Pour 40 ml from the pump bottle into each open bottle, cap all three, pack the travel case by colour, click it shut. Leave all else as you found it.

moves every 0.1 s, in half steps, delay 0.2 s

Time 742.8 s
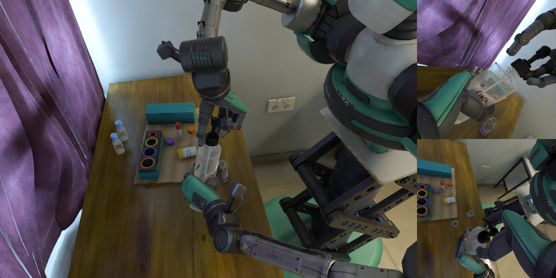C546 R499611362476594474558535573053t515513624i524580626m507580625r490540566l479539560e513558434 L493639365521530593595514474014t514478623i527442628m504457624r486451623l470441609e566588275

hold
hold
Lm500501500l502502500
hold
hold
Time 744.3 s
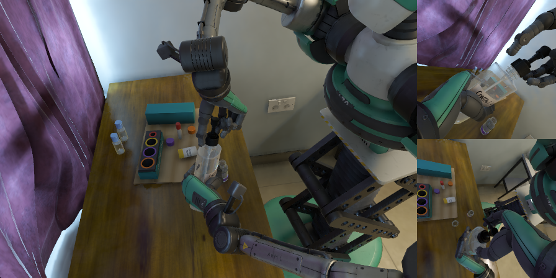C546 R499611362476594474558535573053t515513624i524580626m507580625r490540566l479539560e513558434 L493639365521530593595514474014t514478623i527442628m504456625r486451623l471441610e566588275

hold
hold
hold
hold
hold
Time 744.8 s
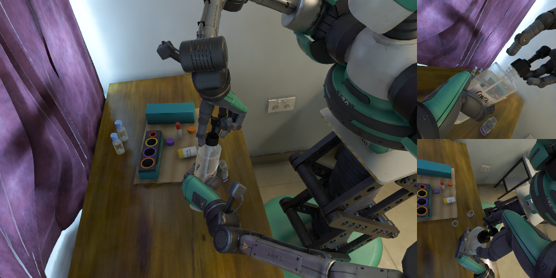C546 R499611362476594474558535573053t515513624i524580626m507580625r490540566l479539560e513558434 L493639365521530593595514474014t514478623i527442628m504456625r486451623l471441610e566588275

hold
hold
hold
Lt500475494i493522492r501501499
hold
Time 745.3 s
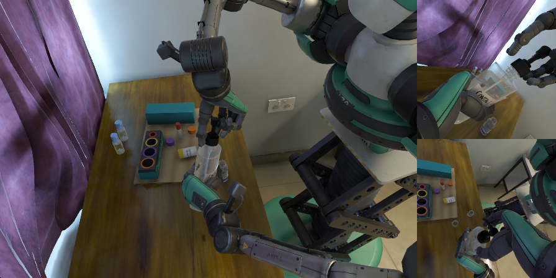C546 R499611362476594474558535573053t515513624i524580626m507580625r490540566l479539560e513558434 L493639365521530593595514474014t514478623i527442628m504456625r486451623l471441610e566588275

hold
Lt500475495i490519493m500502499l501503499
hold
Li492520493
Li497524491
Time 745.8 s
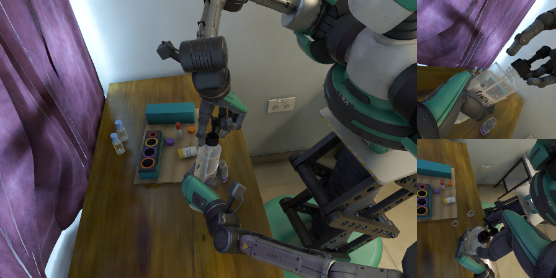C546 R499611362476594474558535573053t515513624i524580626m507580625r490540566l479539560e513558434 L493639365521530593595514474013t514478623i522443627m504456625r487452622l471442610e566588275

hold
Li498526490r499500500l502501500
Li494524491l501501500
hold
Li498522491m501502498r502505498l499502499
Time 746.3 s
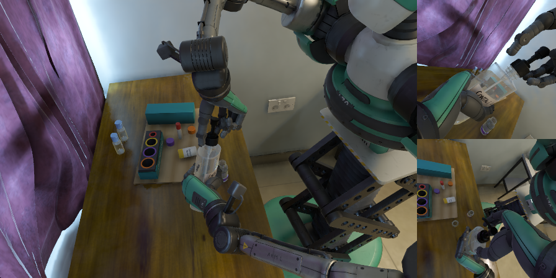C546 R499611362476594474558535573053t515513624i524580626m507580625r490540566l479539560e513558434 L493639365521530593595514474013t513478623i522444627m504456625r486452622l471442610e566588275

Li495519492
hold
Li499522491m500502499r501502499
hold
hold
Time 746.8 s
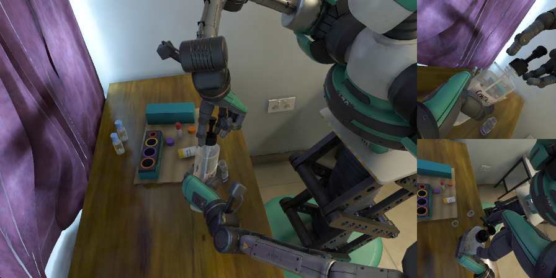C546 R499611362476594474558535573053t515513624i524580626m507580625r490540566l479539560e513558434 L493639365521530593595514474011t513477623i519445626m505456624r488453622l469442609e566588275

hold
Lr500501499l502502500
Rt500501500i500499500
R500500500498498499500t500505500i500495500m500495500 Lt502471492i500525490m500503498
R499502502495496496500 Lt502470492
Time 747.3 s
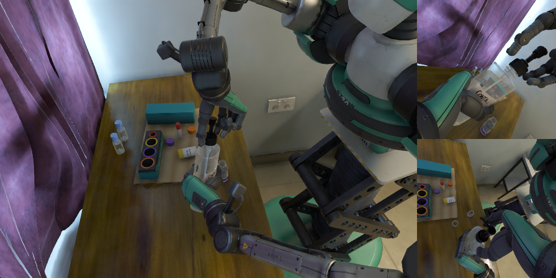C546 R499611362476594474558535573052t515513624i524580626m507580625r490540566l479539560e513558434 L493639365521530593595514474012t513477623i519444627m505456624r488453621l470442610e566588275

R499502502493498494500t500505500i500495500m500495500 Lr499500500
Rt500504500i500494500m500495500 Li498526490m500502500
Rt500504500i500494500m500495500
R502500501t500504500i500494500m500495500 Li497526490r500499501l500503499
Rt500504500i500494500m500495500 Li496526491
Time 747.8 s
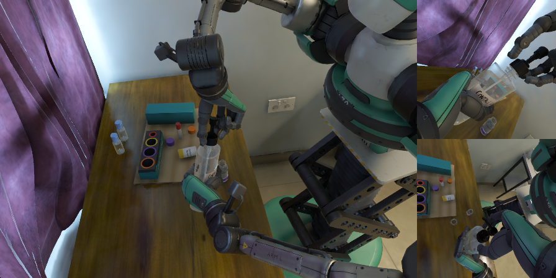C546 R499611362479593471558536573037t515520624i524571626m507572625r490540566l479539560e512559436 L493639365521530593595514474014t513478623i524440628m504456624r487452622l471442610e566588275

Rt500504500i500494500m500495500
Rt500504500i500494500m500495500 Lr502506497l499502500
Rt500504500i499499499m500495500 Li499530488
Rt500500499m500495500 Lt502470492i500531488r501504498l500502500
Rt500502500i499496499m499500500 Lr500501499l501503499
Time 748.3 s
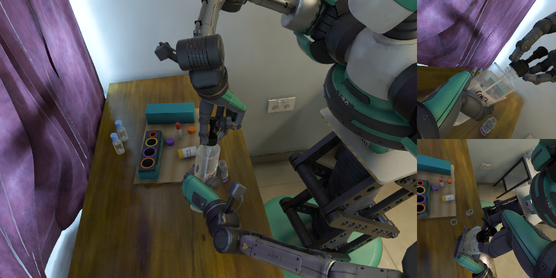C546 R499612362479593471558536573027t515524625i525566626m507566625r490540566l479539560e512559436 L493639365521530593595514474015t513477623i518439628m504456624r488453621l469443610e566588275

R500500500497514495500t501514497i499490498m499495498r500500499l500500499 L499500502502496501500i497522491m501502498l501504499
R501500498493540488500t502524494i499486497m499491496r500500497l501500497 L501500504506488502500i496521492r500501500
R501500498489566478500t503524493m500490496e494512521 L500500506510478503500
R501500498487586472500i498486496m500490496r500500497l501501497 L500498508512472503500
R498502499488598470500t505526491i497485495m500489495r500500497l501500497e493518548 L500498508514468502500i493521493r500501500
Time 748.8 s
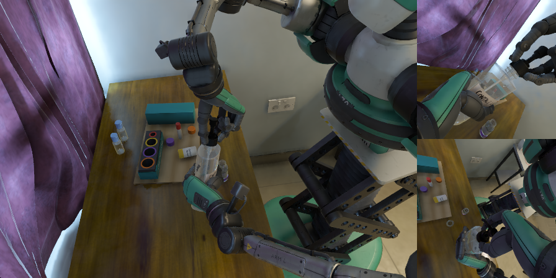C546 R499612362479594472574534558024t513526624i525565626m506564625r490540564l479539558e512560437 L493639366515527595597516480013t513478623i525442628m505457623r487453621l470443610e568590274

R498502499488602470500t505528490i496483494m500487494l500500498 L500498508514468502500
R500502500489602472500t506531489i496482494m500486494r500500497l500500498e502510567 L500498508514466502500
R501502498490604475500r499500497l500500498 L500498506512466501500i494524491m500501500
R501500498490604475500t506531488l500501498e516496575 L501496504513466499500e557594518
R501500498492604477500t507532488r500501498l500501498 L501494504513468499500
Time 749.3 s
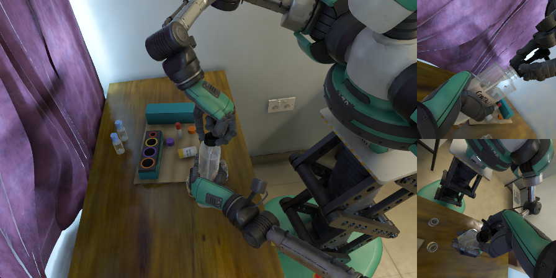C546 R499612362484597481592508462023t513526624i525564626m507563624r490540559l479539554e511564454 L491639368483513598597518514015t513478623i525439628m505457623r487453622l470443610e583615272

R498502499493604479500e532474565 L501498504511466499500e526550520
R498502499495606482500 L499498504511466499500
R498502499496604484500r499501499l500501499e548432530 L499500504509466496500t502469492i494526491r500499500l502504499
R498500499498598485500 L499498502509468496500
R501500498499596487500e577376463 L501498502509468496500i493523492
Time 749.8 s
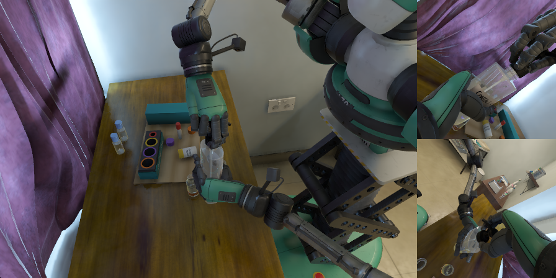C546 R499612361489599489528492404023t514526624i525564626m507563625r491541557l479540552e518558467 L490638368457503590590514542015t513478623i525439628m505457624r487453622l470443610e590627276

R499498498501594490500t506529490i496483494m499489495r500502499 L503498505507468496500i490517494r501505498l500504499
R498496499501592490500t507531488i496482493m499487494e631360381 L503498503507470496500t502469492i491519494
R498496499502582492500e617400385 L501500502505474495500i494525491r501504498
R496496499504574495500e567454423 L501500502505478497500
R496496499503568497500e528482452 L499502504505478497500
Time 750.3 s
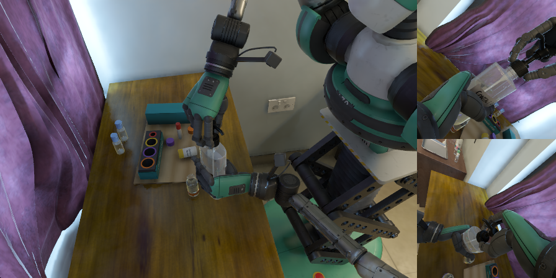C546 R499612362497600497439495421023t515526624i525565626m506563625r490543556l478541551e547522449 L490638368432498574573506568014t514478623i525441628m505457624r487454622l470443610e588634282

R496496499503566497500e511494460 L498502506504478495500r501501499l502504499
R499496498502564499500e498502464 L501502504504480495500
R501496496502542499500 L504502501503488497500
Lr500501500
hold
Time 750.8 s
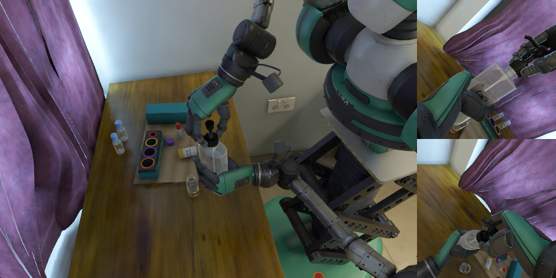C546 R499613362500600501407500463022t513527624i525564626m507563625r490543556l478541551e550521440 L489638368421498562562501579013t515478623i525444627m505457624r488453621l471443610e586639288

L501502502499498502500
Rt510531489
hold
Rt511531488
hold
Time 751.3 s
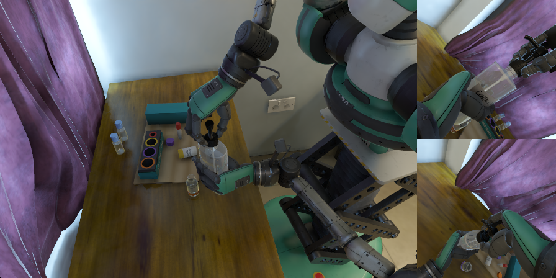C546 R499613362500600501406501465022t512527624i525564626m507563625r490543556l478541551e549521439 L489638368421498561561500579013t515478623i525444627m505457624r488453622l471443610e586640288

Lr500501500
hold
Rt512531488m499486493
hold
hold
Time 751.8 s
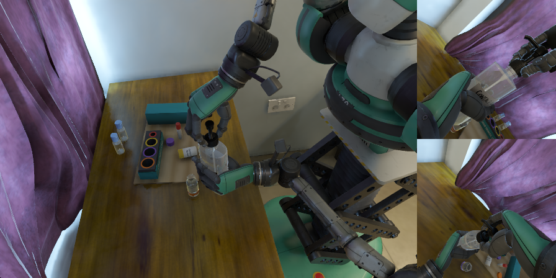C546 R499613362500600501406501465022t512527624i525564626m507563625r490543556l478541551e549521439 L489638368421498561561500579013t515478623i525444627m505457624r487453622l471443610e586640288

hold
Lt500470492r500500499
hold
hold
Rt512532488 Li495520492r500499501
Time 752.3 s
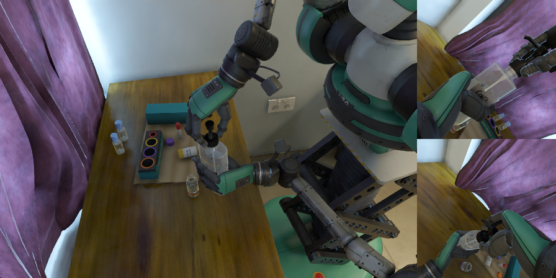C546 R499613362500600501406501465023t513526624i525564626m507563625r490543556l478541551e549521439 L489638368421498561561500579013t515478623i525444627m505457624r487453622l471443610e586640288

hold
Li494519493r501504498
Li494516494l501505498
Li495519493r501504498
Li497524491r500501500
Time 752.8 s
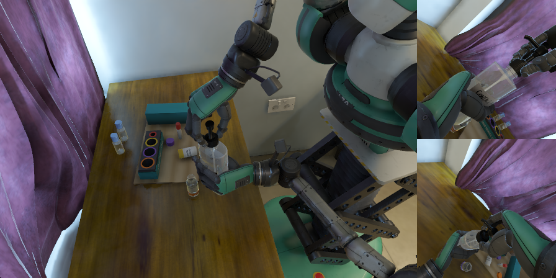C546 R499613362500600501406501465023t514526624i525564626m507563625r490543556l478541551e549521439 L489638368421498561561500579013t515477623i522443627m505456624r488453621l470443610e586640288

Lt499470492i494519493l502504499
Rt513532487i496481493 Li493519493
Li497527490
Li498529489
hold
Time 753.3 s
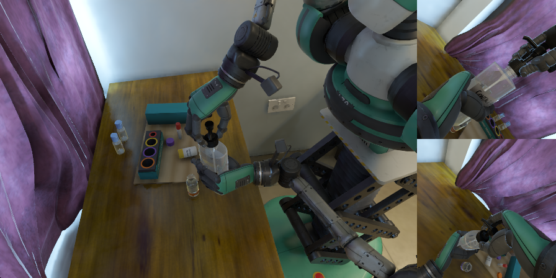C546 R499613362500600501406501465023t514526624i524564626m507563625r490543556l478541551e549521439 L489638368421498561561500579014t514477623i521441628m505456624r487453622l470444610e586640288

hold
R501496498499502502500 Li495521492r500501500
Li495520493
hold
Li493519493r500501500
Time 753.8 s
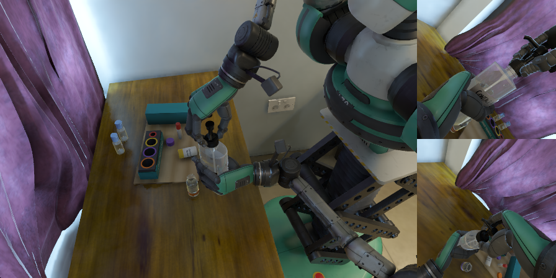C546 R499613362500600501406501465023t515526624i524565626m506563625r490543556l478541551e549521439 L489638368421498561561500579013t515478623i526443627m505456624r487453622l471443610e586640288

L501500502i491518494
hold
Li494520493
Li495522492r501501499
hold
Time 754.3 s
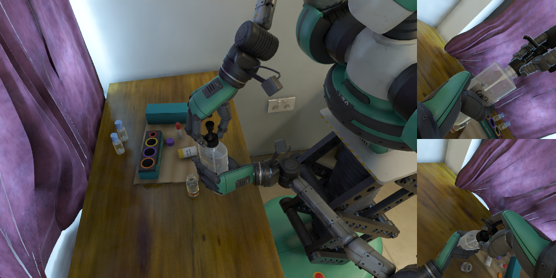C546 R499613362500600501406500465023t515526624i524564626m506563625r490543556l478541551e549521439 L489638368421498561561500579013t515477623i525442628m505456624r487452623l471443610e586640288

hold
R498496499499524502500e493502488 Li490517495l501505498
R500496500499548502500e486508475 Lt499469491
R501498498499558502500e481512470 Li491519493
R500498500499558502500e478516469 Li494524491
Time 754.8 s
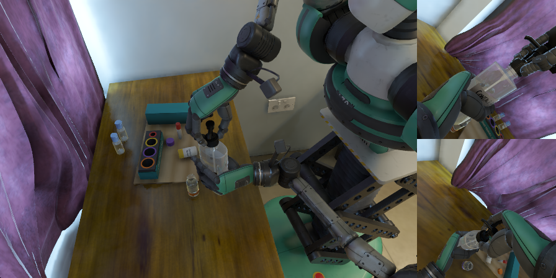C546 R499612362500600501403500476023t514526624i524564626m506563625r490543556l478541551e549521438 L489638368421498561561500579014t515478623i527441628m505457624r487453622l472443610e586639288

R501496502499558502500t515533487m499485493e473518470 Li495524491
R501496502499558502500e471520469
R503498503499552502500t518533487m498483492e473520472
R503498503500540500500e477518477 Li494523491r499500500l502504499
R502496501500524500500
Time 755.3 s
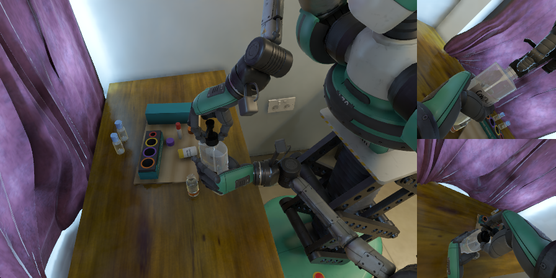C546 R499612362500600501404500526022t510527624i524563625m507565625r490543556l478541551e542525431 L489638368421498561561501579014t514478623i526442628m505457624r488453622l471443609e586639288

Rt520533486 Li494521492
Li494518493m500502499
Li493516494m500501499r502505498l500504499
R499498502 Li492514495
Li493516494
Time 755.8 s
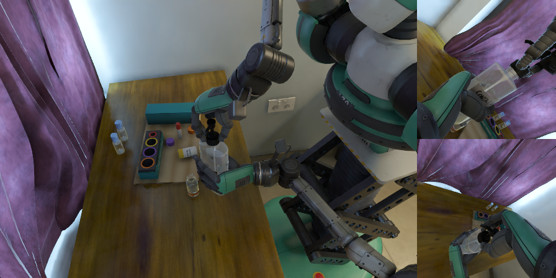C546 R500612362500600501408499539022t510527624i524562625m505565625r490543556l478541551e539528428 L489638368421498562562501579012t514478623i527445627m505457624r487453622l472443610e586639288

Li494519493m500501500r501502499l500505498
hold
Li497523491
Lt501469492i501529488m500506496r500501499l501504499
hold
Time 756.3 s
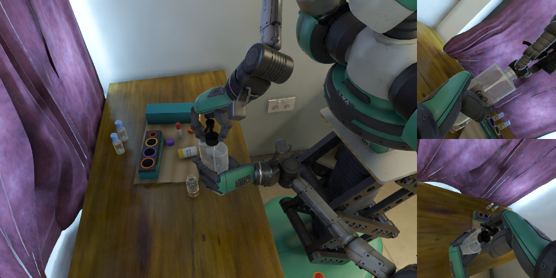C546 R499613362500600501408499539022t510527623i524563625m505565625r490543556l478541551e539528428 L490637368421498562562502579014t513478623i517442627m505457624r488454621l469444609e586639288

Li498525490m500504497l502504499
hold
Lt502467491i497523490r500499500l502505499
hold
hold
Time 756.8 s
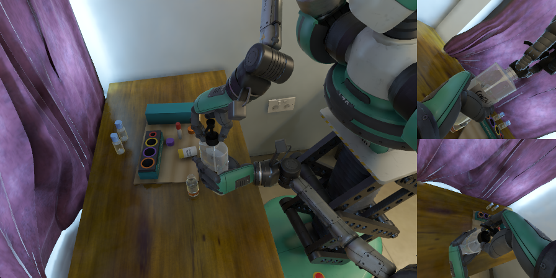C546 R499613362500600501408500539022t510527624i524562625m505565625r490543556l478541551e539528428 L489638368421498562562501579013t513479623i522444627m506458623r488454621l470444609e586639288

Lt501468492i497520492m499504498r500503499l501505498
hold
Ri496481493
hold
hold
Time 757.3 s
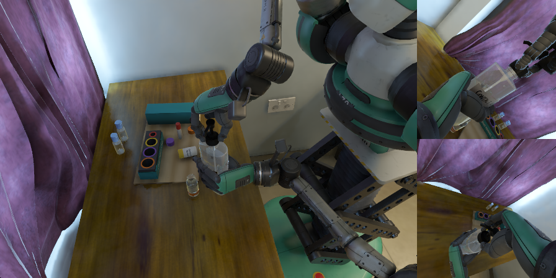C546 R499613362500600501408500539022t510527624i524562625m505565625r490543556l478541551e539528428 L490638368421498562562501579013t513479623i522444627m506458623r487454621l470445609e586639288

Lt501467491i497524490r501501500l502505499
hold
hold
Li496519493l503506498
hold
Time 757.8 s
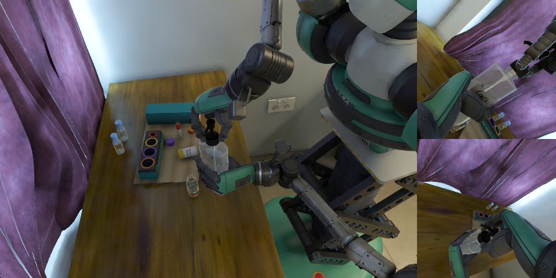C546 R499613362500600501408500539022t510527624i524562626m505565625r490543556l478541551e539528428 L489638368421498562562501579012t514479623i524446627m506458623r488454621l470444610e586639288

hold
Lt501467491i497524490l503505498
hold
hold
hold
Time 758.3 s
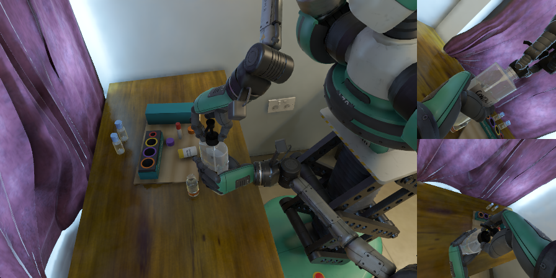C546 R499613362500600501408500539022t510527624i524563626m505565625r490543556l478541551e539528428 L490638368421498562562501579012t514479623i522445627m506458623r488454621l471445610e586639288

Li497519492
hold
hold
hold
hold
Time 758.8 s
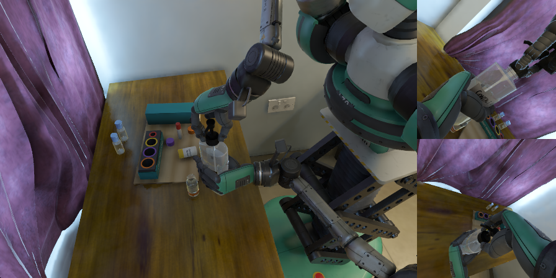C546 R499613362500600501408500539022t510527624i524563626m505565625r490543556l478541551e539528428 L489638368421498562562501579012t514479623i523446626m506458623r488454621l471444609e586639288

hold
hold
hold
Lt502467491i496518493l503505498
hold
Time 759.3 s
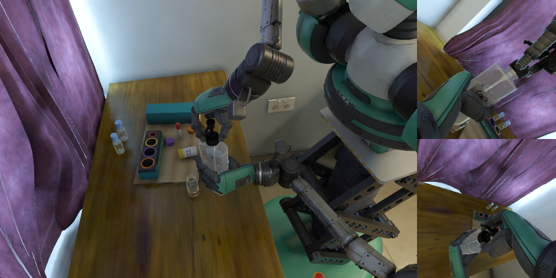C546 R499613362500600501408500539022t510527624i524563626m505565625r490543556l478541551e539528428 L489638368421498562562501579012t514479623i523446626m506458623r488454621l471444609e586639288

Lt502467491i495516494
Li492511496l502505498
Li493514495
Li495519493
hold
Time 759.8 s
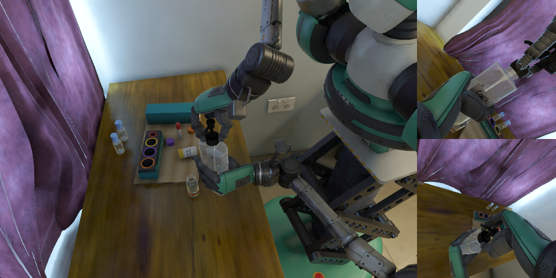C546 R499612362500600501408499539022t510527624i524562626m505565625r490543556l478541551e539528428 L489638368421498562562501579012t515479623i524445627m506458623r488454621l472444609e586639288

Rm500482491 Ll502504498
Lt502467491i496524491r500501499
hold
hold
Li497525490l502503499
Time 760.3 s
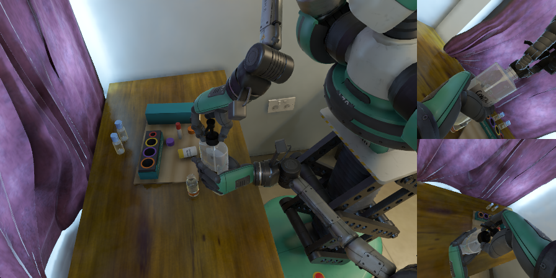C546 R499613362500600501408499539022t510527624i524562626m504565625r490543556l478541551e539528428 L489638368421498562562501579014t514479623i521442628m506458623r488454621l472444609e586639288

hold
hold
Lt503467491i495518493
hold
hold
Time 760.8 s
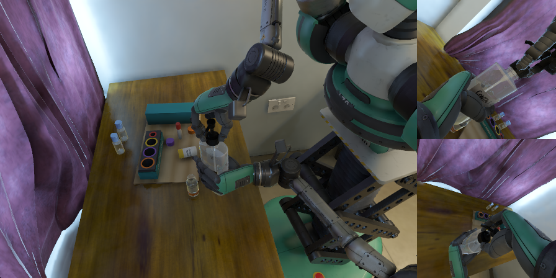C546 R499613362500600501408500539022t510527624i524562626m504565625r490543556l478541551e539528428 L489638368421498562562501579012t514479623i525445627m506458623r488454621l472443609e586639288

Li498522491r499500500
Li498523490l501503499
hold
hold
Li497518493r501501500l502504499
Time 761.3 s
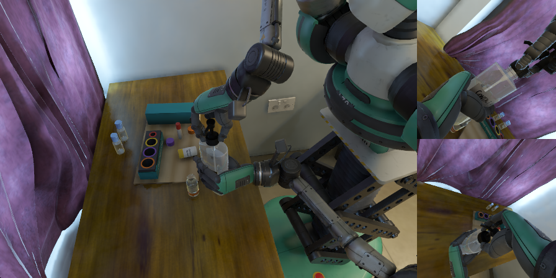C546 R499613362500600501408500539022t510527624i524562626m504565625r490543556l478541551e539528428 L489638368421498562562501579011t514479623i522446626m506458623r487453621l471443609e586639288

Lt501467491i496517493r502504499l499503499
Li498520492
Lt503467491i502524490l501504499
Lr500502499
Ll503504499
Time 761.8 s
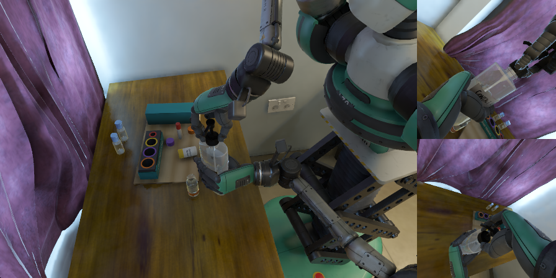C546 R499613362500600501408500539022t510527624i524562626m504565625r490543556l478541551e539528428 L490638368421498562562502579012t513479623i519445627m506458623r488454621l470444609e586639288

Li499523490l503505499
Lt504467491
hold
hold
Lm499503498r500501499l503505498
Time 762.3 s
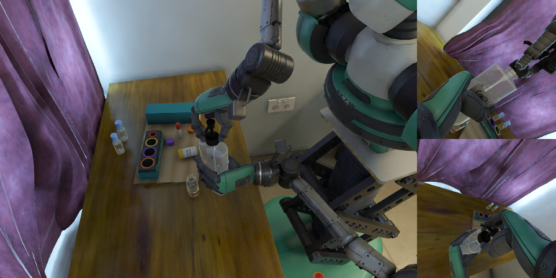C546 R499613362500600501408500539022t510527624i524562626m504565625r490543556l478541551e539528428 L490638368421498562562501579012t514479623i521447626m506458623r488455621l471444609e586639288

hold
hold
Lt504467491l504505498
hold
hold
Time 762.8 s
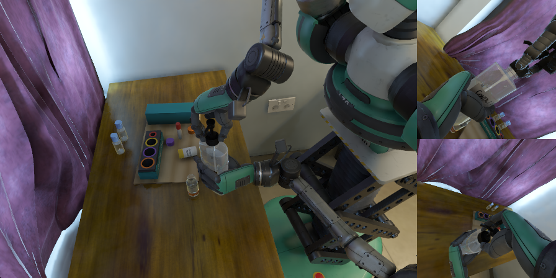C546 R499613362500600501408500539022t510527624i524562626m504565625r490543556l478541551e539528428 L490638368421498562562502579012t515479623i521447626m506458623r487454621l471444609e586639288

Ll504504498
hold
hold
Lt505467491i498523490l504503498
hold
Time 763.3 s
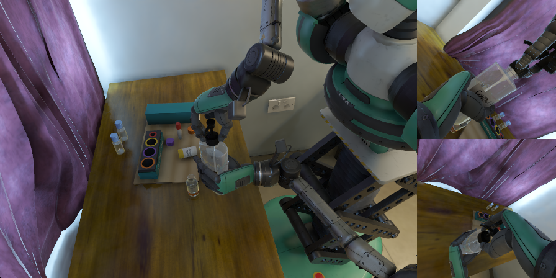C546 R499613362500600501408500539022t510527624i524562626m504565625r490543556l478541551e539528428 L489638368421498562562501579012t515479623i521446626m506458623r487454621l472444609e586639288

hold
Lr501503499l503501499
hold
hold
Lt506466491m499502499l502500499
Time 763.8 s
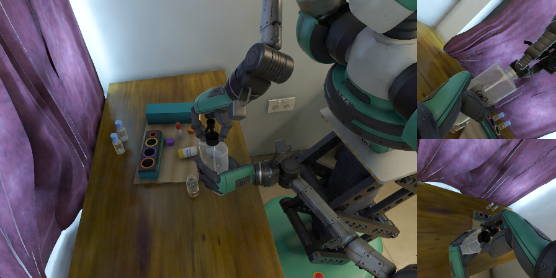C546 R499613362500600501408500539022t510527624i524562626m504565625r490543556l478541551e539528428 L489638368421498562562501579012t515479623i521446627m506458623r487454621l473443608e586639288

hold
hold
Li498525489m500504497l502499500
hold
Lt507466490m501506496l499497501
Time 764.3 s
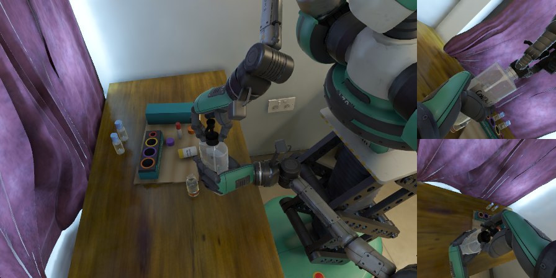C546 R499613362500600501408500539022t510527624i524562626m504565625r490543556l478541551e539528428 L489638368421498562562501579012t515479623i521446627m504458623r488454621l473442608e586639288

hold
hold
Lm501504498r501504498
hold
hold
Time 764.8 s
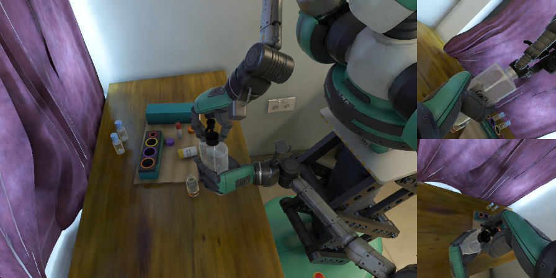C546 R499613362500600501408500539022t510527624i524562626m504564625r490543556l478541551e539528428 L489638368421498562562501579012t516479623i521445627m505459622r488455621l472439609e586639288

Lm501505496r501503498l501501500
hold
hold
Lm500502500l500501500
hold
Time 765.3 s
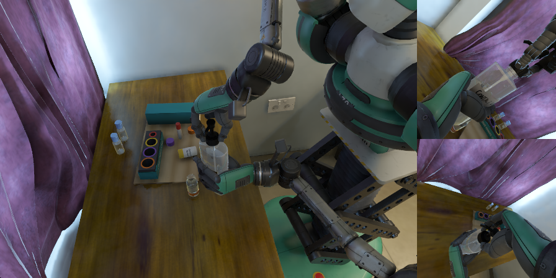C546 R499613362500600501408500539022t510527624i524562626m504564625r490543556l478541551e539528428 L489638368421498562562501579011t516479623i521445627m505459622r488455620l473440609e586639288

hold
Lm500504498r500502499l500501500
hold
Lm501505497
Lm501506495l501501500
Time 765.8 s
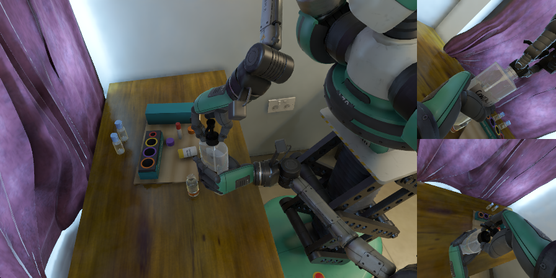C546 R499613362500600501408499539022t510527624i524562626m504564625r490543556l478541551e539528428 L489638368421498562562501579012t516479623i521445627m504458623r488455621l472441609e586639288

hold
hold
Lm500502499l500501500
Lm500501500
hold
